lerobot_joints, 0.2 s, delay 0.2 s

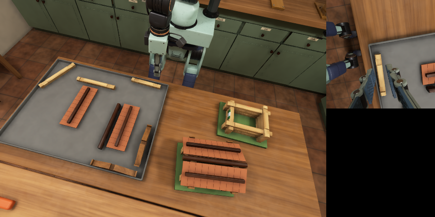R joints 8 9 0 133 1 38 -105, 358 -46 145, 0 1 -100, 100 9 0, 26. Torso joints 414. Base. Camera 840 53 671, -49 -5 -87, -23 97 8
{"j1.pos": 8.3, "j2.pos": 8.7, "j3.pos": -0.1, "j4.pos": 133.3, "j5.pos": 1.0, "j6.pos": 38.0, "j7.pos": -104.6, "grip.pos": 19, "t1.pos": 414.2, "forward.pos": 0.0, "left.pos": 0.0, "turn_left.pos": 0.0}

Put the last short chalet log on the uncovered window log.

{"j1.pos": 10.9, "j2.pos": 17.4, "j3.pos": -6.4, "j4.pos": 134.8, "j5.pos": 3.9, "j6.pos": 27.9, "j7.pos": -108.2, "grip.pos": 19, "t1.pos": 413.8, "forward.pos": 0.0, "left.pos": 0.0, "turn_left.pos": 0.0}
